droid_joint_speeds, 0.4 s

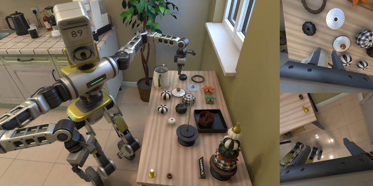R joints 111 72 -103 126 -88 76 -155, 395 -247 164, 26 15 -95, 49 -87 0, 108. L joints 76 114 -77 101 97 -91 26, 219 576 132, -4 -3 -100, 62 -78 0, 36. Torso joints 323. Base. Camera 840 -356 831, -59 52 -62, 70 71 -8

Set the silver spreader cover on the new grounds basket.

[0.00, 0.00, 0.00, 0.00, 0.00, 0.00, 0.00, 0.02, -0.13, -0.62, -0.13, -0.80, -0.09, 0.31, -0.05, 0.64, 0.000, 0.000, 0.000, 0.000]
